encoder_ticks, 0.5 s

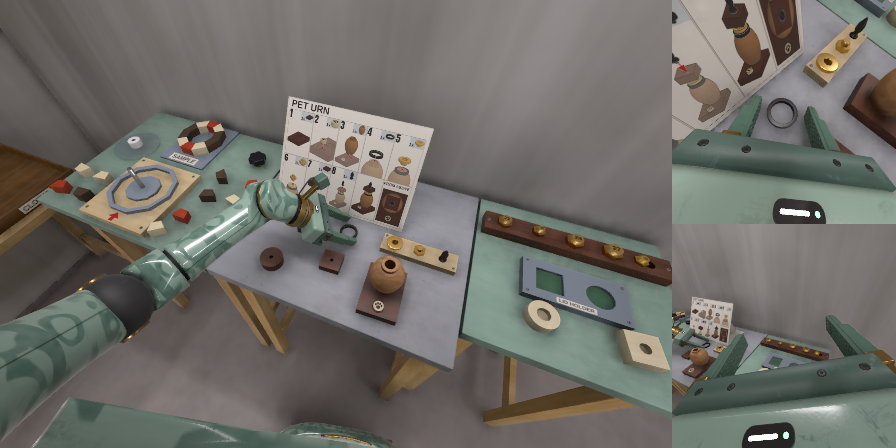R joints -10 10 95 140 -106 104 -77, 232 -465 348, 99 14 -7, 15 -96 23, 110. L joints 41 21 -45 73 -119 60 -72, 552 42 18, 24 -74 -62, -95 -31 0, 61. Torso joints 335. Base. Head 8 52. Camera 141 10 571, 60 9 -79, 14 -99 0
1935,2160,3125,3641,846,3227,1168,110,2515,2281,1540,2874,697,2732,1229,61,335,0,0,2048,2140,2644

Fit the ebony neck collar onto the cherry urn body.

1935,2160,3125,3641,846,3227,1168,110,2515,2276,1539,2864,699,2729,1223,21,335,0,0,2048,2140,2644
